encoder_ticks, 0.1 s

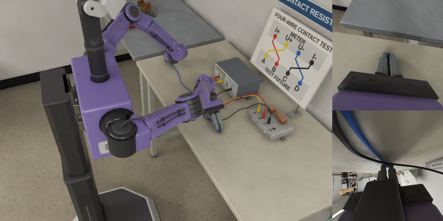R joints 88 -15 59 48 -42 -140 21, 535 -51 19, 5 -76 -64, 100 6 0, 10. L joints 121 46 17 89 -82 -87 -18, 499 563 18, -4 77 -64, 100 5 0, 10. Torso joints 733. Base. Camera -20 -963 1060, 23 70 -67, 95 -32 0
3053,1873,2718,2591,1566,452,2284,10,3419,2567,2240,3063,1111,1055,1840,10,733,0,0,2048

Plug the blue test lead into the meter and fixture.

3068,1884,2724,2611,1573,455,2297,0,3433,2571,2237,3072,1109,1051,1835,0,733,0,0,2048
